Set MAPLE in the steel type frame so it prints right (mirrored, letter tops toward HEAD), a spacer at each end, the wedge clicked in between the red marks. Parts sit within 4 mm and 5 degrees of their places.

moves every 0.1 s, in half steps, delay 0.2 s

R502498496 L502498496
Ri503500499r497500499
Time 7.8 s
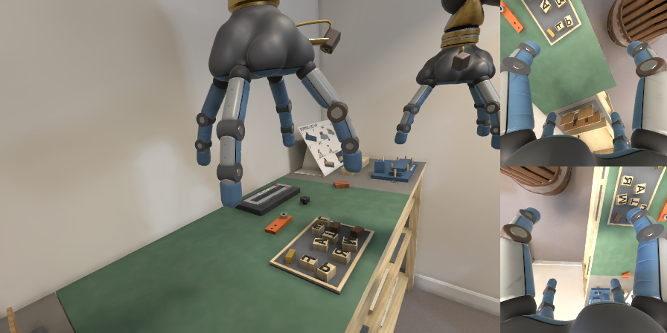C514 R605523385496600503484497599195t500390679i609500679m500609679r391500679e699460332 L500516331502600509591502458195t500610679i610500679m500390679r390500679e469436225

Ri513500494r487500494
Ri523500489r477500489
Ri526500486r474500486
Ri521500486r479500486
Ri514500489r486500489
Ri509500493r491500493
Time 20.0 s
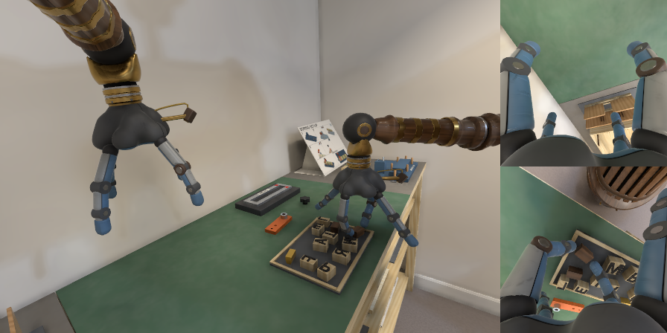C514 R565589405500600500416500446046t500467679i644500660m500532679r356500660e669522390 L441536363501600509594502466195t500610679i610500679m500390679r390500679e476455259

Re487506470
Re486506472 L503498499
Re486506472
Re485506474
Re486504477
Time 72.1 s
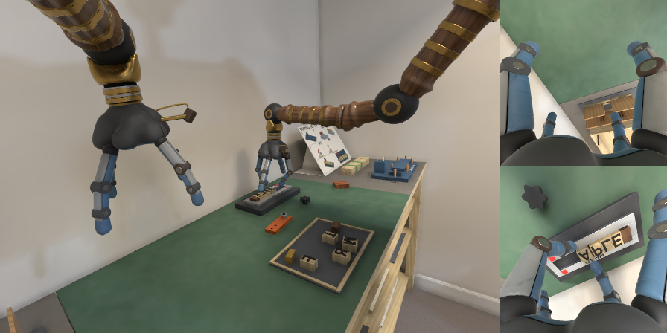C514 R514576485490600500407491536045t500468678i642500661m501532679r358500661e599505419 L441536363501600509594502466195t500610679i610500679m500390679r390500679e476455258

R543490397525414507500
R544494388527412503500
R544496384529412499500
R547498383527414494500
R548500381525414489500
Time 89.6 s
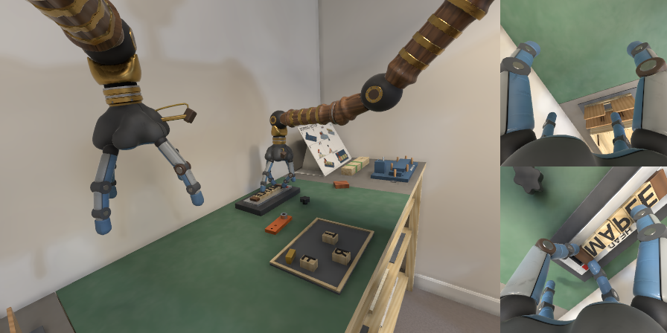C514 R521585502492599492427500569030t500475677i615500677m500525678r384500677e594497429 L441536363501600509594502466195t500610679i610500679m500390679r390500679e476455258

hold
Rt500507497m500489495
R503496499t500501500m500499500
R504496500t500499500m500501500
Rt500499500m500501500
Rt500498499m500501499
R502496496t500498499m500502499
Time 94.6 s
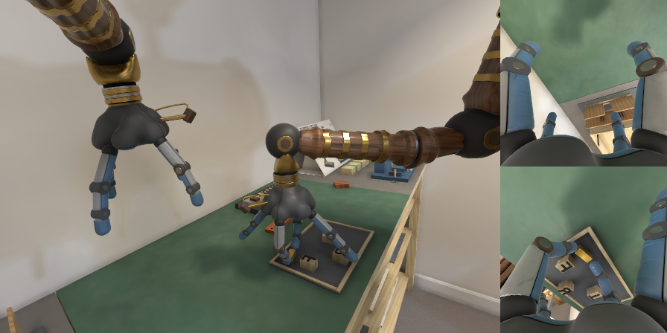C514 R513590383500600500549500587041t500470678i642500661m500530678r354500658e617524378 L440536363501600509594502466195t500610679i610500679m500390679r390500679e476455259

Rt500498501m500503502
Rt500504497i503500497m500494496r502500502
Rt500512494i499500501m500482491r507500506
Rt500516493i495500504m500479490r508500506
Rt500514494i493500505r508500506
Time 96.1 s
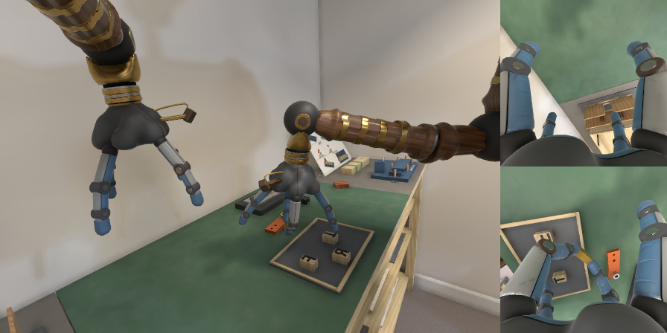C514 R514576397482598512500488599030t500475678i622500674m500525677r379500675e629526373 L441536363501600509594502466195t500610679i610500679m500390679r390500679e476455259

R516488612539444515500i498500501
R518492624541448511500i498500500
R518492628534458508500
R517494630526466505500
R515496631514480502500
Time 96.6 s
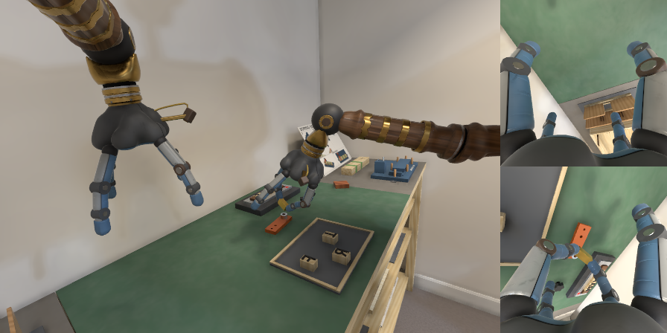C514 R516572426457586527453454575030t500475678i617500677m500525677r384500677e642527366 L441536363501600509594502466195t500610679i610500679m500390679r390500679e476455259

R516498629503492499500
R515498631494498493500
R515500631488500488500
R513500626482500481500
R511502619480500476500e417464625
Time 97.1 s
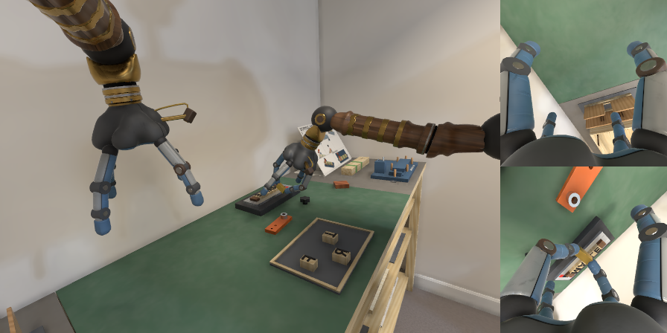C514 R520572462453584526440448561030t500475678i615500677m500525677r384500677e633526377 L441536363501600509594502466195t500610679i610500679m500390679r390500679e476455259

R510504607480500476500
R510506596481500474500
R507506584481498474500
R506512575482498477500
R507518560485500480500
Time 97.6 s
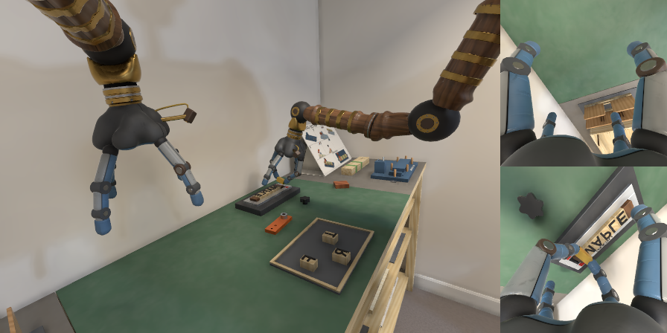C514 R523574493471595509431473567030t500475678i615500677m500525677r384500677e613516408 L441536363501600509594502466195t500610679i610500679m500390679r390500679e476455259

R504522535492500488500
R503522512498500495500
R504514500
hold
hold
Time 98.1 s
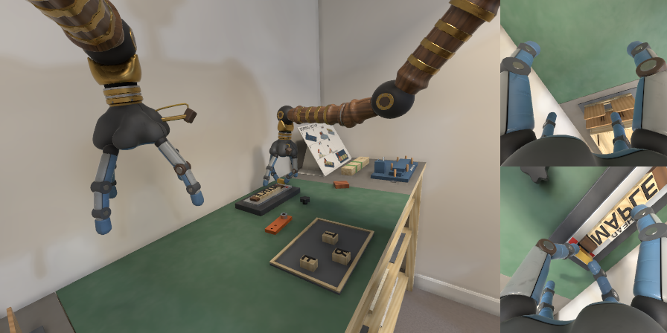C514 R524581506486599497428492569030t500475678i615500677m500525677r384500677e601502427 L441536363501600509594502466195t500610679i610500679m500390679r390500679e476455258

R501498498
hold
hold
R499496497
hold
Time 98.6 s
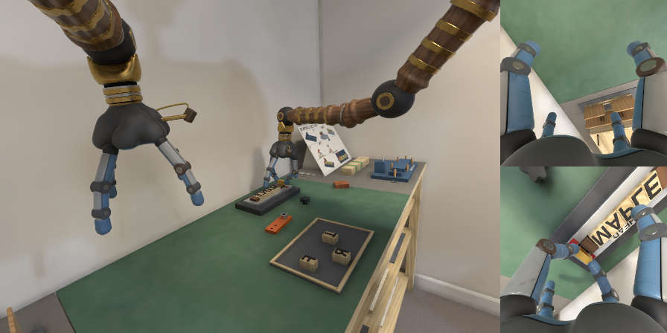C514 R524581506486599498428491569030t500475678i615500677m500525677r384500677e601502427 L441536363501600509594502466195t500610679i610500679m500390679r390500679e476455258

hold
hold
R502500496
R502502496
R501504498
R503502499
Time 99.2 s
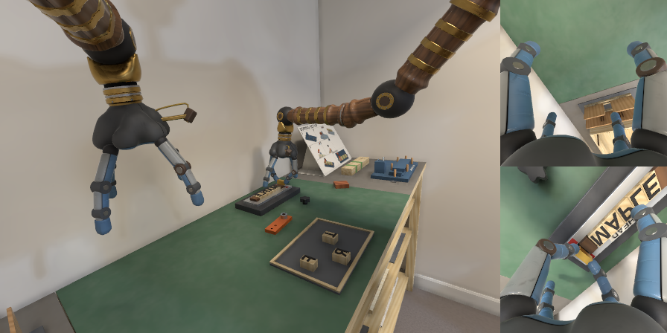C514 R524582506486599498428491569030t500475678i615500677m500525677r384500677e601502426 L441536363501600509594502466195t500610679i610500679m500390679r390500679e476455258

R503502499
R503502497
R503502497
R504500495
R503500497497498497500
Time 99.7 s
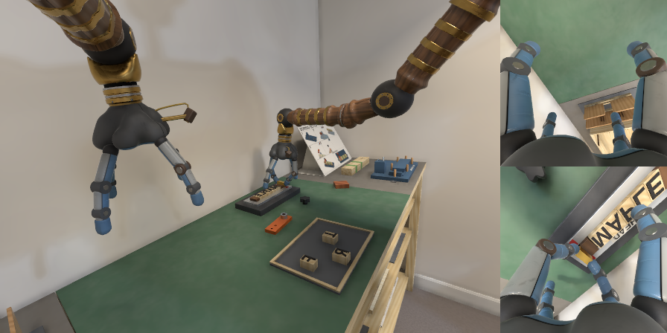C514 R524583506486599498428491569030t500475678i615500677m500525677r384500677e601502427 L441536363501600509594502466195t500610679i610500679m500390679r390500679e476455258

R500504500491498492500
R497504501491498492500
R498500499494500493500
R501496498497500497500
hold
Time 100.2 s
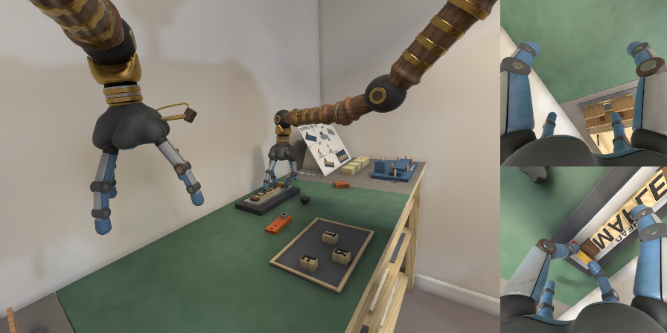C514 R524585506491599492427499568030t500475678i615500677m500525677r384500677e596496432 L441536363501600509594502466195t500610679i610500679m500390679r390500679e476455259

hold
hold
Rm499482491
Rt500506497m500491496
R502496501t500499500m501500500
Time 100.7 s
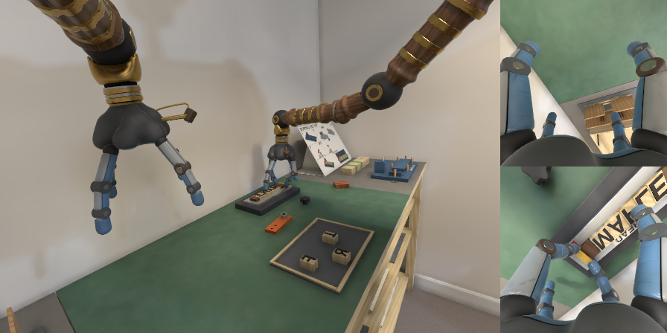C514 R524584506492599492427500568030t500475678i615500677m500525677r384500677e596495432 L441536363501600509594502466195t500610679i610500679m500390679r390500679e476455258

Rm500501500
Rt500499500m500502500
Rt500499499m500502499
R503496497t500496500i502500499m500503500r498500499
R503486497t500496500m500503500
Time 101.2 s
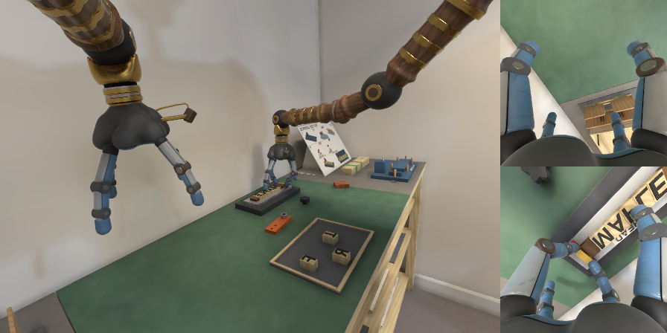C514 R524584506492599492427500568034t500473678i615500677m500527678r384500677e596495432 L441536363501600509594502466195t500610679i610500679m500390679r390500679e476455258

R503476499i505500498r495500498
R501480498t500498500i514500493m500502500r484500491
R502490496t500502501i528500482m500499501r472500482
R502494496t500508501m500493501
R501494498501500498500t500511500m500490501
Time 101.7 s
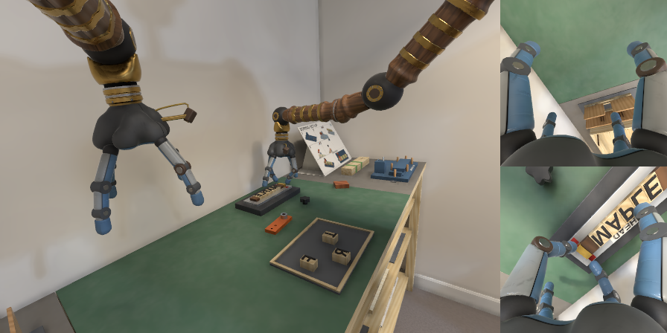C514 R524581506492599492427500568042t500469678i625500672m500531678r373500671e596496432 L441536363501600509594502466195t500610679i610500679m500390679r390500679e476455258

R502494496504500495500t500513500m500488500
R499496493508500492500t500511500m500487500
R497498492511500490500t500504498i500500501m500494497r501500500
R499498493511500490500t500502499i501500499m500498499r500500499
R501498494507500494500t500502499m500497499r499500499
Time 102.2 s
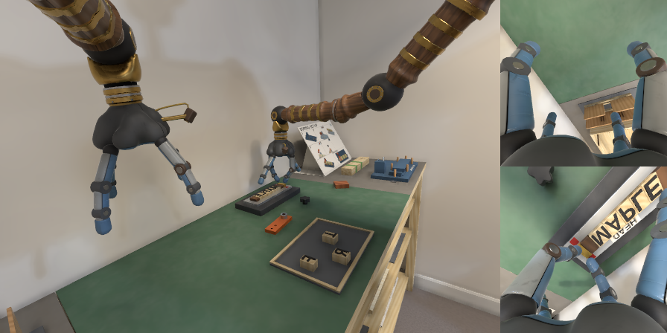C514 R524580506495600495427500568016t500483679i645500658m500519680r354500658e596496431 L441536363501600509594502466195t500610679i610500679m500390679r390500679e476455258

R502498496t500508497i498500502m500489496r502500502
Rt500500501i502500498m500500501r499500500
Rt500499501m499500500
Rt500504498i501500499m500494496r503500503
Rt500501499i503500497m500498499r501500500
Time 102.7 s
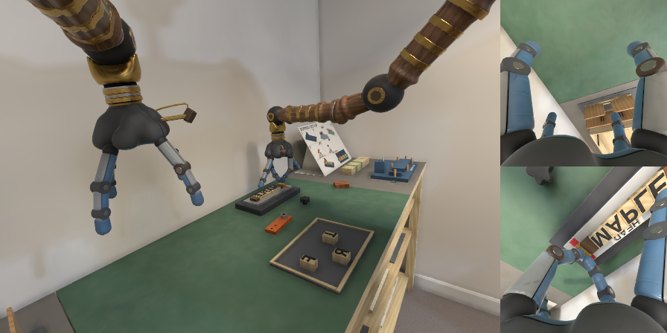C514 R524580505500600500427500568000t500490677i643500661m500510676r355500659e595497429 L441536363501600509594502466195t500610679i610500679m500390679r390500679e476455258

Rt500505497i501500499m500493496r503500502
R503496497t500508495i497500502m500489493r505500504
Rt500509495i493500505m500487492r506500505
Rt500505497i491500507m500492495r508500506
Rt500499501i491500506m500501501r510500507
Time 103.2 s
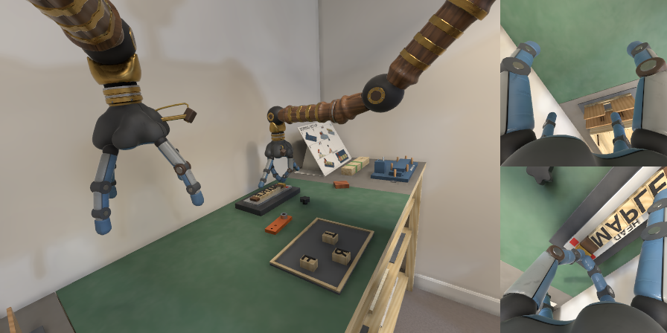C514 R524580505500600500427500568000t500491676i640500663m500507674r362500664e595497429 L441536363501600509594502466195t500610679i610500679m500390679r390500679e476455258

Rt500496502i499500500m500505503r504500503
R501500498i504500497m500504502r498500498
R501506498t500500499i505500497m500499500r493500495
R503508497t500506496i500500499m500492495
R503506497t500509495i498500501m500487492r497500498
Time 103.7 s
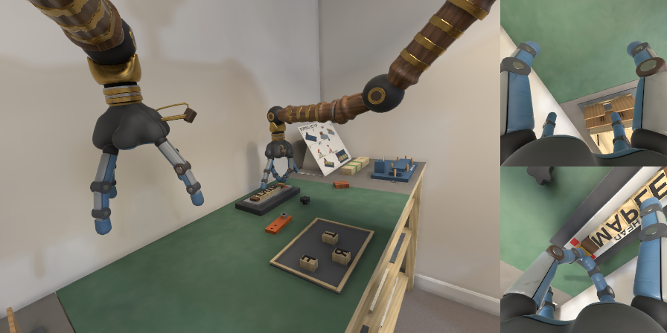C514 R524581505500600500427500568002t500488677i631500670m500510676r370500671e595497429 L441536363501600509594502466195t500610679i610500679m500390679r390500679e476455258

R503504499t500509495i497500502m500488492r501500500
R501504498t500502499i492500505m500497498r507500504
R502504496t500496502m500504502r504500503
R502504496i498500501m500504502r495500497
R503506497t500499501i504500497m500501500r489500492
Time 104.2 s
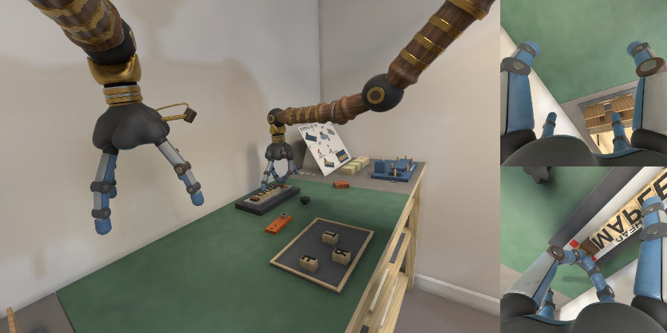C514 R524582506500600500427500568000t500492675i626500673m500507675r375500674e595497429 L441536363501600509594502466195t500610679i610500679m500390679r390500679e476455258

R503510497t500504497i504500497m500492495
R503512497t500509495i500500499m500485491r495500497
R503514497i495500503r498500498
R501514498t500509496i492500504r499500499
R501516498i492500504m500486491r502500501
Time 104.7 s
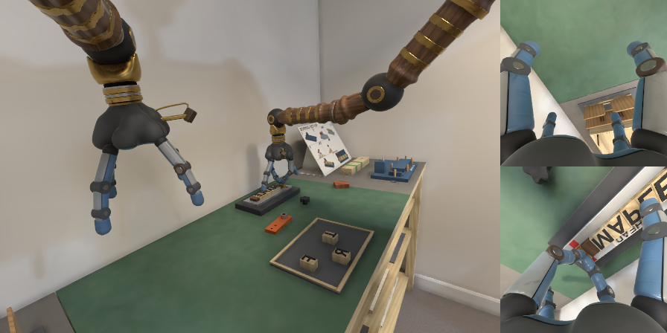C514 R524583505500600500427500568000t500492674i626500672m500507674r369500670e594496430 L441536363501600509594502466195t500610679i610500679m500390679r390500679e476455259

R501518498t500508496m500486491r507500504
Rt500507496i496500502m500487492
Rt500506497m500488493r506500504
Rm500489493r505500503
Rt500505497
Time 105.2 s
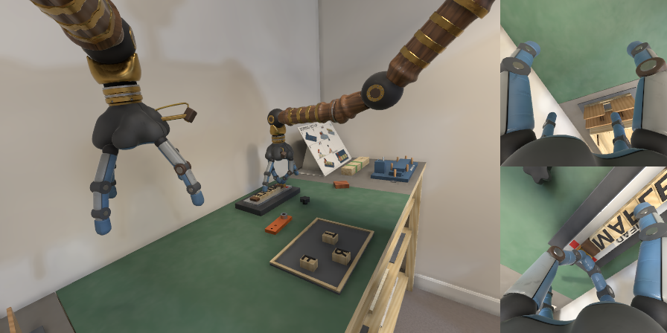C514 R524583505500600500427500568000t500493675i619500675m500507675r375500673e594496430 L441536362501600509594502466195t500610679i610500679m500390679r390500679e476455259

R502516496m500490494r501500500
R502504496t500498500i505500498m500498497r493500496
R502490490502500501500t500485503i514500492m500514502r482500488
R503476473507500505500t500478504i523500485m500524504r480500486
R503466458513500510500t500479503i522500485m500524505r483500487
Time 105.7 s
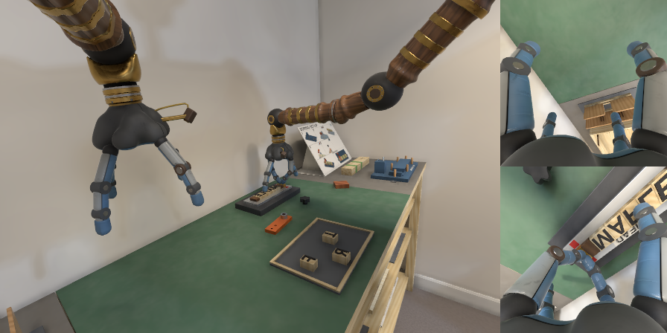C514 R524583505500600500427500568000t500491675i621500675m500508674r375500673e595497429 L441536363501600509594502466195t500610679i610500679m500390679r390500679e476455259

R506460450520500515500
R506454452522500520500
R505454454523500521500r498500498
R504450451529500524500i501500499
R504446447532500527500
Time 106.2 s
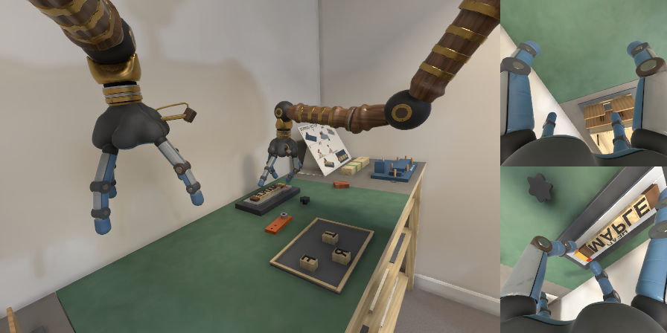C514 R524572495487598515428480567045t500468679i645500658m500532679r355500658e609514409 L441535362501600509594502466195t500610679i610500679m500390679r390500679e476455258

R505444443531500529500
R503446443528500525500
R505456450522500519500
R502472461512500512500
R501486478
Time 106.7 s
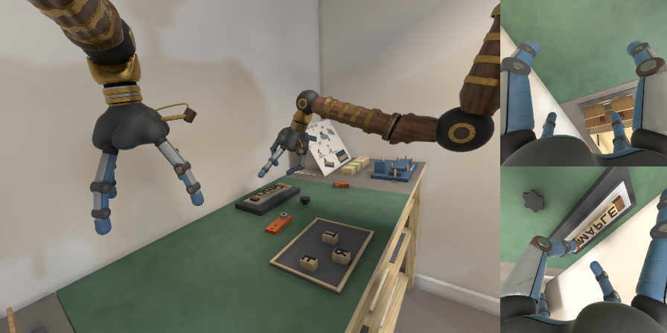C514 R524559483467586538436450558046t500467679i646500658m500533679r354500657e624524389 L441536363501600509594502466195t500610679i610500679m500390679r390500679e476455259

R501496492502500501500
R503500499502500501500
hold
hold
hold
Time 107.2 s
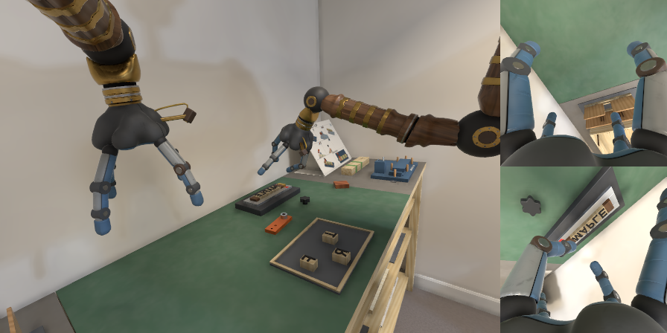C514 R524555477462582543439443555046t500467679i646500658m500533679r354500657e629525383 L440536363501600509594502466195t500610679i610500679m500390679r390500679e476455259

hold
hold
hold
hold
hold
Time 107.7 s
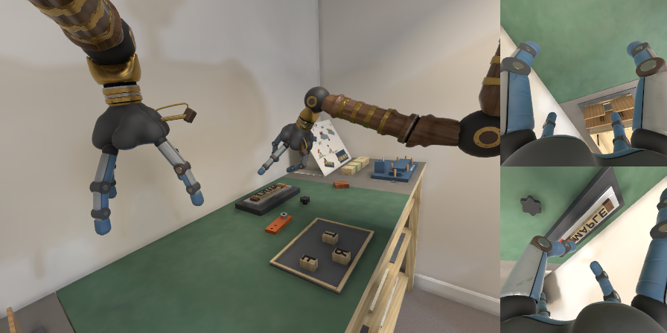C514 R524555477462582543439443555046t500467679i646500658m500533679r354500657e629525383 L441536363501600509594502466195t500610679i610500679m500390679r390500679e476455259

hold
hold
hold
hold
hold
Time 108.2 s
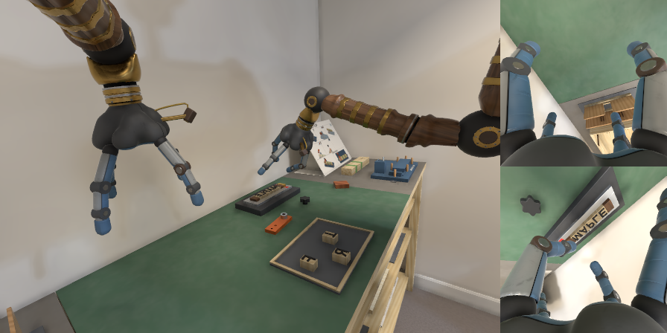C514 R524555477462582543439443555046t500467679i646500658m500533679r354500657e629525383 L441536363501600509594502466195t500610679i610500679m500390679r390500679e476455259

done
